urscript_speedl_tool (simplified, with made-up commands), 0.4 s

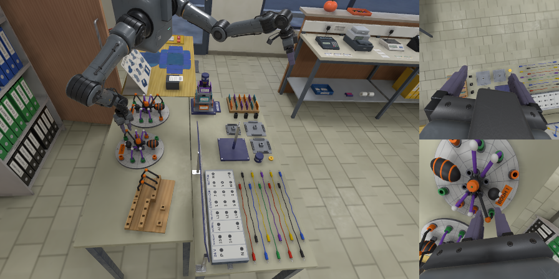R -413 973 953, 0 100 0, -75 0 -66, 28. L 490 543 1147, 50 87 -6, -21 5 -98, 94. Base. Camera 1133, 6 73 68, 100 -8 0

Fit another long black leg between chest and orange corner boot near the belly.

right: speedl(in_tool([0.153, 0.042, -0.021, 0.00, 0.01, 1.04]), a=5)
right: rq_move(180)
left: speedl(in_tool([0.000, 0.000, 0.000, 0.00, 0.00, 0.00]), a=5)
left: rq_move(0)
set_base([0.000, 0.000, 0.000])
